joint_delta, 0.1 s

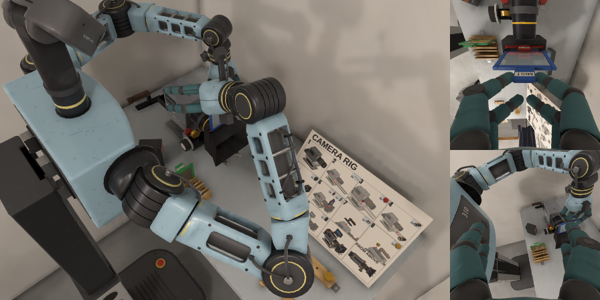R joints 47 60 -1 138 129 -81 95, 281 -107 587, 4 84 -54, 96 -18 -22, 112, tips 19 -66 131, 19 66 131, -19 66 131, -19 -66 131. L joints 91 26 -87 92 -87 86 66, 486 33 354, 3 -13 -99, 100 -1 3, 27, tips 19 21 131, 19 -22 132, -19 -10 128, -19 10 128. Torso joints 917. Base. Camera -53 -579 1113, 41 47 -78, 75 -66 0

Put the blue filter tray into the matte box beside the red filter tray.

R500500501500500500500500 L493484503453521512470485t500491497i500515495m500501499r500499499 B500500500
